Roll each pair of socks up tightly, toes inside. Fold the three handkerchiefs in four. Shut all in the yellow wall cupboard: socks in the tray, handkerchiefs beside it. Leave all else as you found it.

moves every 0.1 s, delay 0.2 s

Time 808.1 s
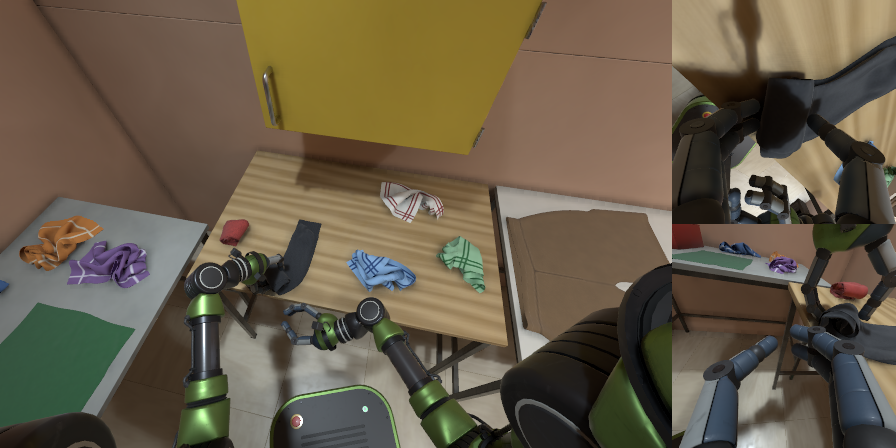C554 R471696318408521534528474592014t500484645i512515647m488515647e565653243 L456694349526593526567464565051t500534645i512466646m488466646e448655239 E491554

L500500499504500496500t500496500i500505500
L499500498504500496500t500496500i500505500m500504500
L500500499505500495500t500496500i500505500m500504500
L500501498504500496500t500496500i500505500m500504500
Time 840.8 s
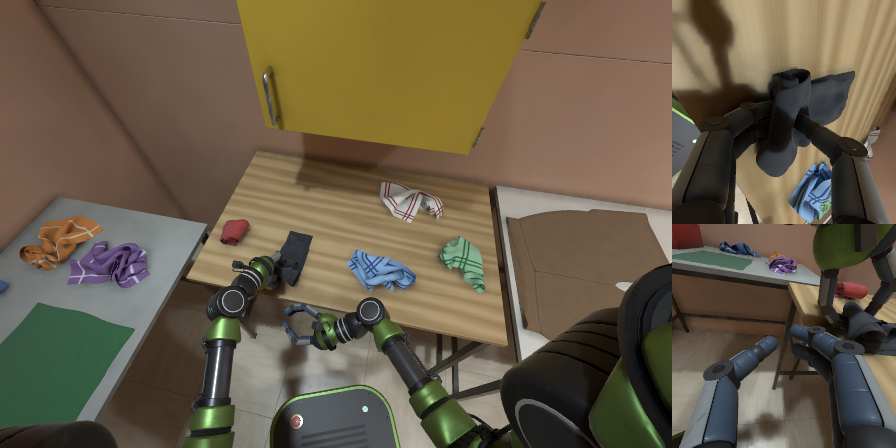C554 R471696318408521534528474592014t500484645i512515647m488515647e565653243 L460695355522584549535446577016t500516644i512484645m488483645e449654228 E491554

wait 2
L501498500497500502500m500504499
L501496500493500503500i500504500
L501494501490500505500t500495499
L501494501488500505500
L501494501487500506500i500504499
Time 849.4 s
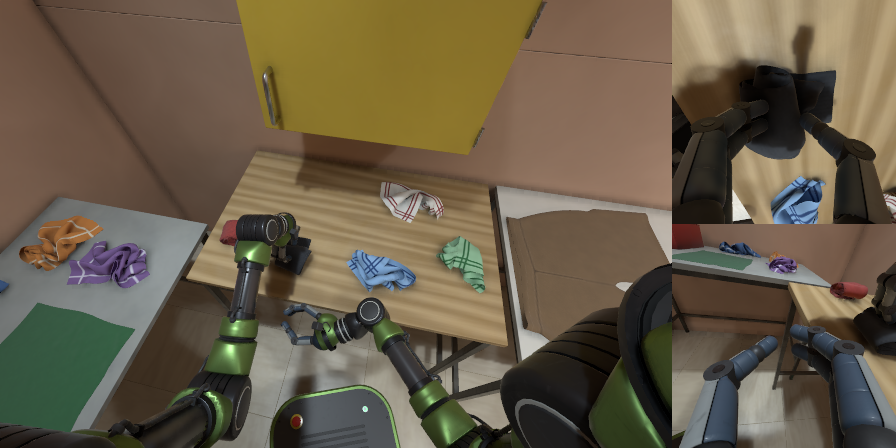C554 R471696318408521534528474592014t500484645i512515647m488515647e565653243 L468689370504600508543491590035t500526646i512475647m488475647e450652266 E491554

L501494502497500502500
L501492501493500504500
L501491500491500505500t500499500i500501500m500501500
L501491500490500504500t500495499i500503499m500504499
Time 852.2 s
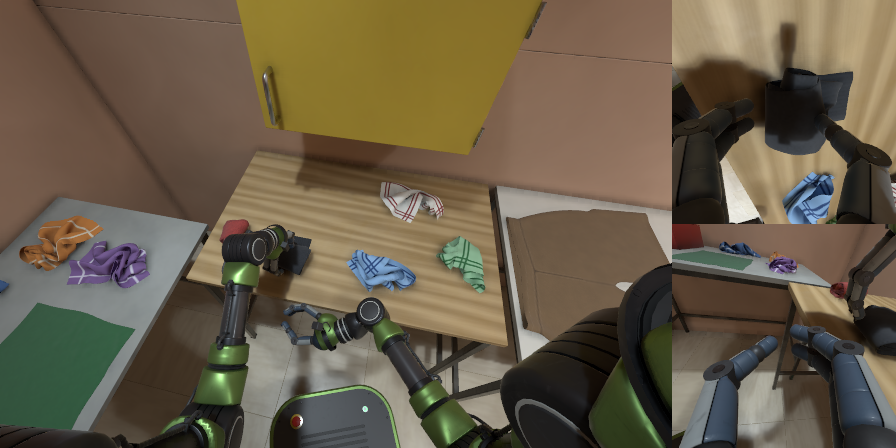C554 R471696318408521534528474592014t500484645i512515647m488515647e565653243 L464689362508598518542481589067t500543645i512459646m488459647e448654254 E491554

L498508496515500492500
L499506497511500495500
hold
L500500499503500499500
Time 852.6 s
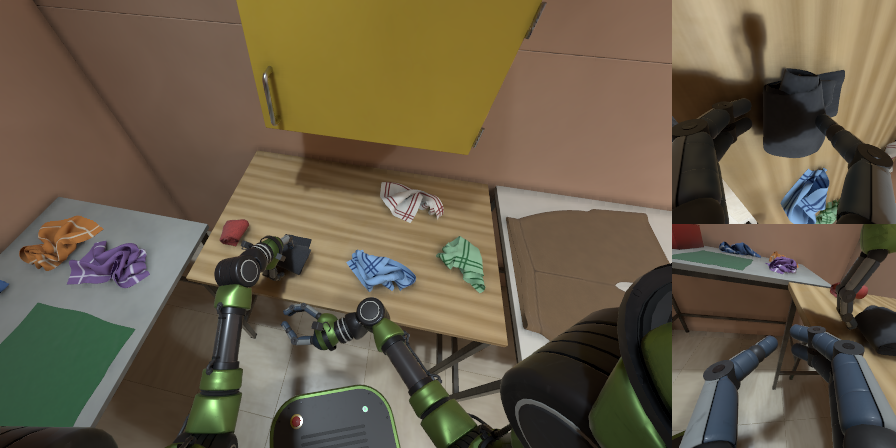C554 R471696318408521534528474592014t500484645i512515647m488515647e565653243 L464692362517592535540462583071t500544645i512456646m488456647e447655243 E491554

hold
hold
hold
L501500500499500501500t500503500i500497500m500497500
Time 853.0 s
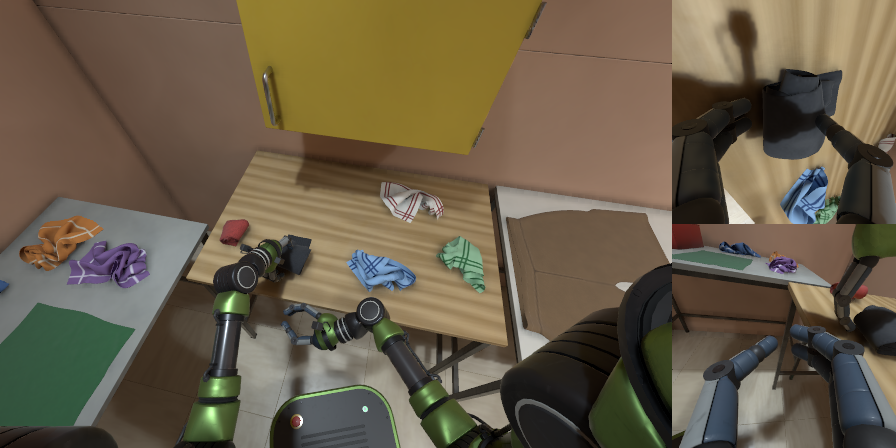C554 R471696318408521534528474592014t500484645i512515647m488515647e565653243 L464692362518591538539458582071t500544645i512456646m488456647e447655240 E491554

L502500502497500501500t500504500i500496500m500496500
L504500503496500502500t500505500i500495500m500495500
L504499504496500502500
L504499504496500502500t500505500i500496500m500496500
L503499504496500502500i500496500
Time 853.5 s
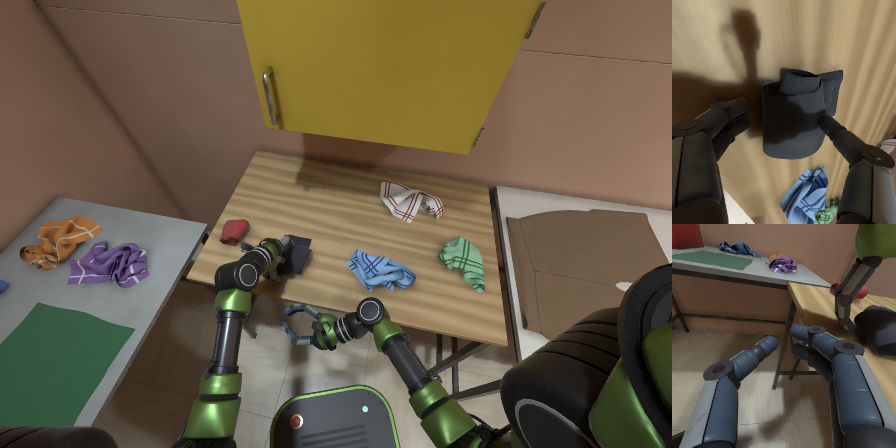C554 R471696318408521534528474592014t500484645i512515647m488515647e565653243 L464692362517592536539460583078t500548645i512453646m488453647e447655242 E491554

L504500503495500502500t500505500i500495500m500495500
L504499504496500502500
L504499503496500502500t500505500i500495500m500495500
L503500503495500503500
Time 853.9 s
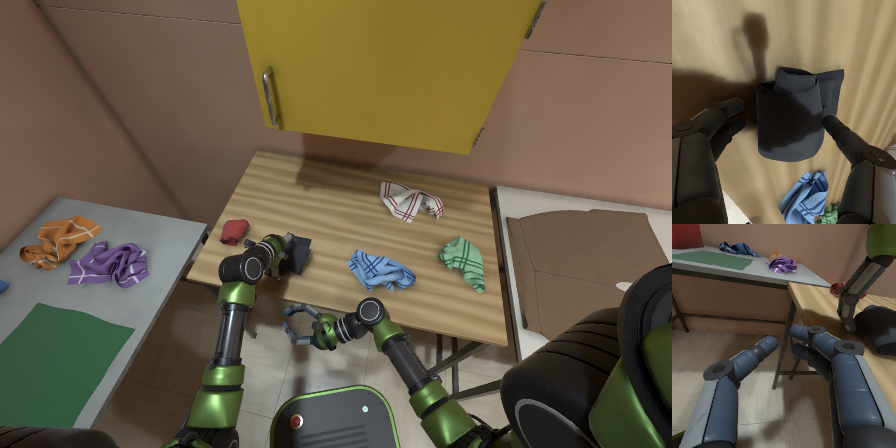C554 R471696318408521534528474592014t500484645i512515647m488515647e565653243 L465692364515594532540465585087t500553645i512448647m488449647e448655245 E491554

L503502503493500504500
L502503504490500505500
L502505503489500505500
L502504503489500505500t500496500i500504500m500503500
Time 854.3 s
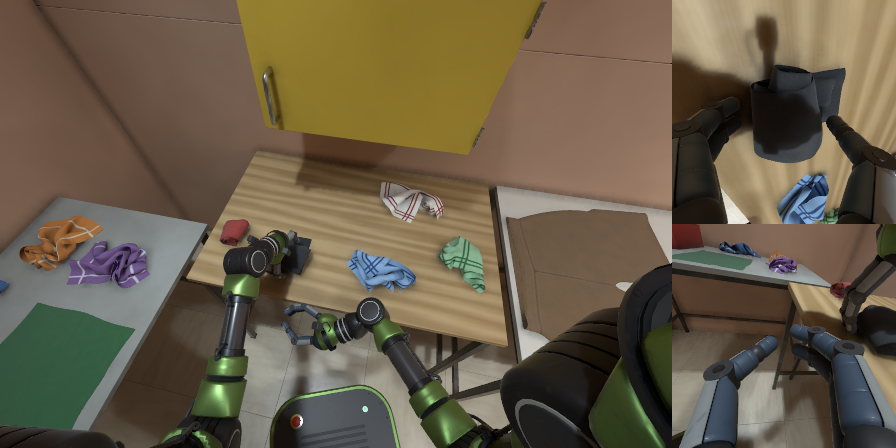C554 R471696318408521534528474592014t500484645i512515647m488515647e565653243 L466693365512596526541471586096t500557645i512444647m488445647e448655250 E491554

L501503501i500503500m500502500
L501501500497500502500i500503500m500502500
L500500499501500500500
L500499498502500499500t500495500i500504500m500504500
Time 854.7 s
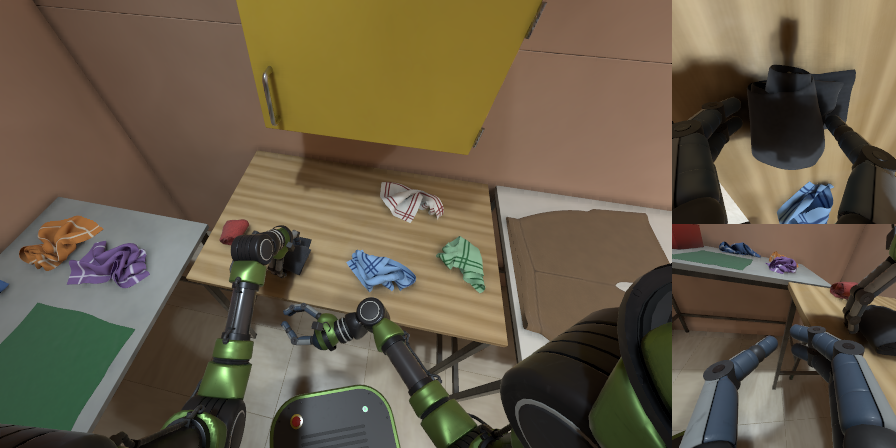C554 R471696318408521534528474592014t500484645i512515647m488515647e565653243 L467694366507599514543484589092t500555645i512446647m488446647e449654257 E491554

L499499498503500499500t500495500i500505500
L499499498503500498500t500495500i500505500m500505500
L499499498503500498500t500495500i500505500m500505500
L500499498503500498500t500495500i500505500m500505500
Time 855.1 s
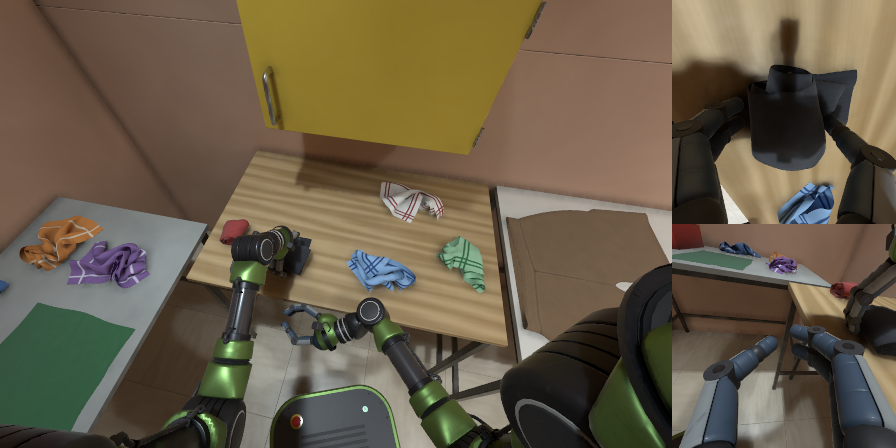C554 R471696318408521534528474592014t500484645i512515647m488515647e565653243 L467695366507599516542483589085t500551645i512449646m488449647e449654256 E491554

L500499498503500499500t500495500i500505500m500505500
L500500498503500499500t500495500i500505500m500505500
L499500498503500499500t500495500i500505500m500505500
L499499498503500499500t500495500i500505500m500505500
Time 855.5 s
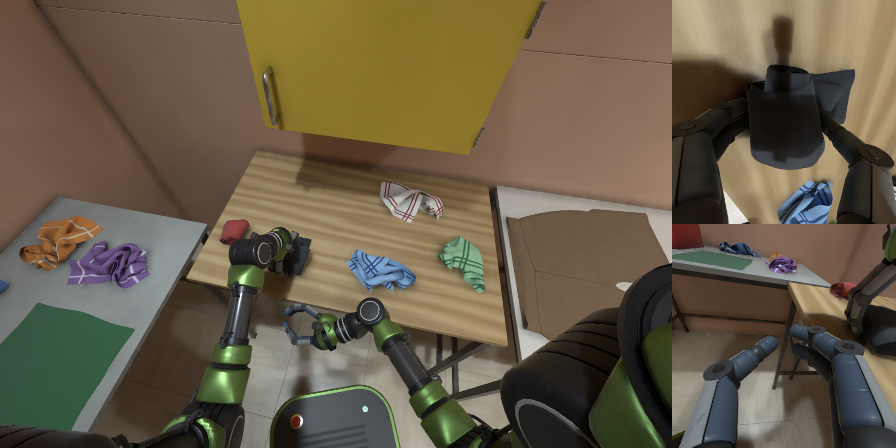C554 R471696318408521534528474592014t500484645i512515647m488515647e565653243 L467694365509598519542479588074t500545645i512455646m488454647e448654254 E491554

L499499499503500498500t500495500i500505500m500505500
L500499499503500498500t500495500i500505500m500505500
L500499498503500498500t500496500i500505500m500505500
L500499498504500499500t500495500i500505500m500505500
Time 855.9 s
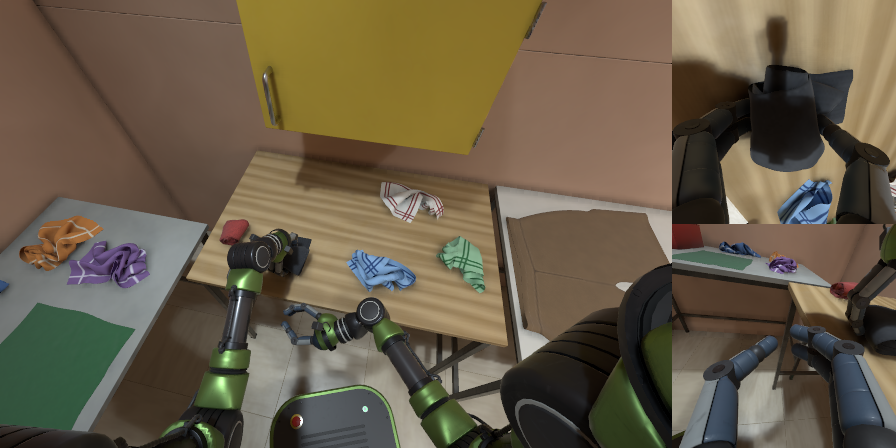C554 R471696318408521534528474592014t500484645i512515647m488515647e565653243 L466694365510597522542476588063t500540645i512460646m488460647e448655252 E491554

L500499498504500499500t500495500i500505500m500505500
L500499498503500499500t500495500i500505500m500505500
L500499498503500499500t500496500i500505500m500505500
L499499498503500498500t500495500i500505500m500505500
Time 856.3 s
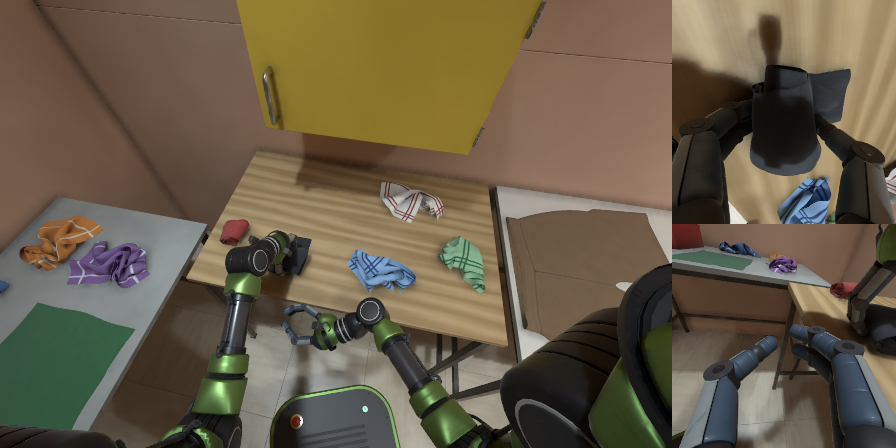C554 R471696318408521534528474592014t500484645i512515647m488515647e565653243 L466694365512596526541472586052t500534645i512465647m488465647e448655249 E491554

L499500498503500498500t500495500i500505500m500505500
L499499498503500498500t500495500i500505500m500505500
L500499499503500499500t500495500i500505500m500506500
L500499499503500499500t500499500i500501500m500501500
